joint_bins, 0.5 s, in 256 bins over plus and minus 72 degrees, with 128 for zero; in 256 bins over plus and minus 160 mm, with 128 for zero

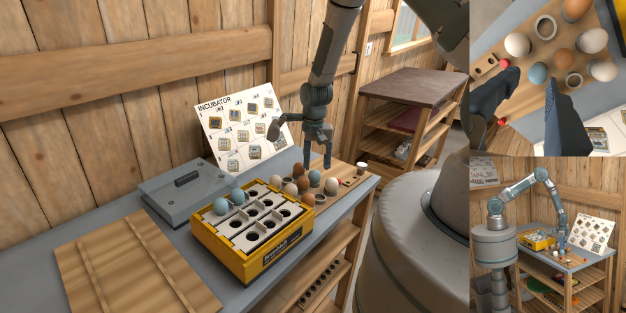R joints 7 53 107 0 20 24, 543 -64 927, 0 0 -100, 51 86 0, 49. Torso joints 375. Base. Camera -115 449 1420, 82 -30 -49, -37 -93 -5

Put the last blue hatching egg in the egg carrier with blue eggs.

128 132 127 128 126 128 138 128 128 128 128
